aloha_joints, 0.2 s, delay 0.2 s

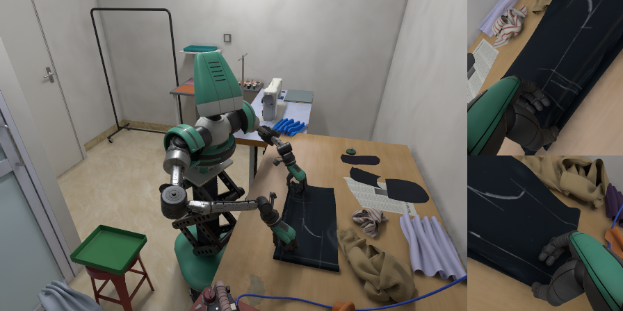R joints 80 54 -81 101 61 -57 34, 564 -185 820, -9 -2 -100, 95 31 -10, 36, tips 15 21 124, 24 72 125, 6 72 125, -10 40 66, -21 39 60. L joints 24 50 -29 133 31 -88 47, 429 182 822, -10 -1 -99, -99 3 10, 36, tips 15 -21 124, 21 -72 125, 4 -72 125, -13 -73 122, -28 -74 110. Torso joints 208. Base. Camera 904 -955 1731, -52 69 -51, 80 60 -1
[0.420, 0.874, -0.501, 2.320, 0.545, -1.529, 0.824, 0.37, 0.015, -0.021, 0.124, 0.021, -0.072, 0.125, 0.004, -0.072, 0.125, -0.013, -0.073, 0.122, -0.028, -0.074, 0.110, 1.390, 0.950, -1.418, 1.761, 1.057, -1.001, 0.588, 0.38, 0.015, 0.021, 0.124, 0.024, 0.072, 0.125, 0.006, 0.072, 0.125, -0.010, 0.040, 0.066, -0.021, 0.039, 0.060, 0.208, 0.000, 0.000, 0.000]

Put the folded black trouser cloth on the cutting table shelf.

[0.417, 0.873, -0.503, 2.317, 0.542, -1.525, 0.824, 0.37, 0.015, -0.021, 0.124, 0.021, -0.072, 0.125, 0.004, -0.072, 0.125, -0.013, -0.073, 0.122, -0.028, -0.075, 0.110, 1.387, 0.949, -1.418, 1.760, 1.053, -0.999, 0.590, 0.38, 0.015, 0.021, 0.124, 0.024, 0.072, 0.125, 0.006, 0.072, 0.125, -0.010, 0.040, 0.066, -0.021, 0.039, 0.060, 0.208, 0.000, 0.000, 0.000]
